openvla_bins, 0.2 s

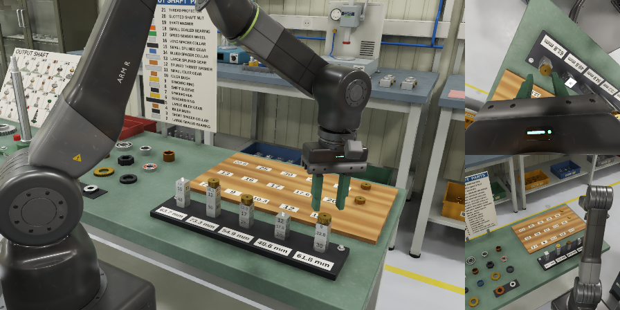R 186 93 774, -2 93 37, -99 3 -15, 39. Base. Camera 468, 2 -93 -37

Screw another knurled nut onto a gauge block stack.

142 118 145 130 68 105 89 128 128 128
